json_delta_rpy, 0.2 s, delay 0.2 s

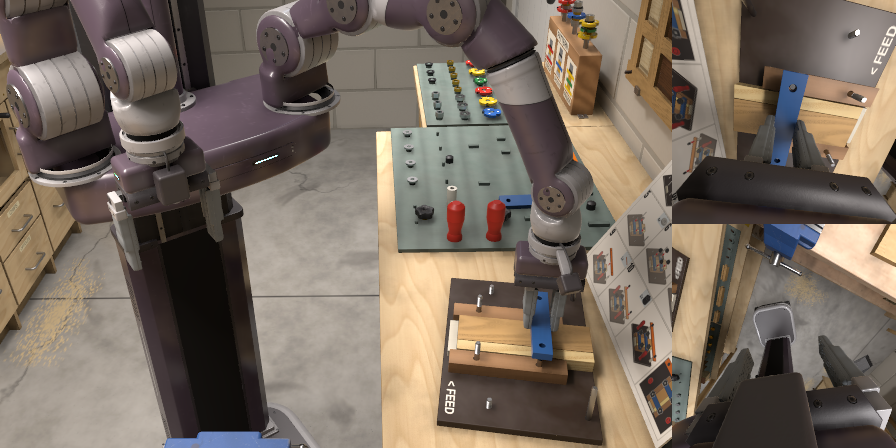R 321 -139 1162, 0 0 -100, 0 -100 0, 94. L 501 332 935, 0 -1 -100, -69 -73 1, 27. Base. Camera 1030 -325 1630, -73 43 -54, 53 85 -4

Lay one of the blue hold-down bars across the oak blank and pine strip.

{"left": {"position": {"x": 0.0, "y": -0.1, "z": -4.3}, "grip": 0.00}}
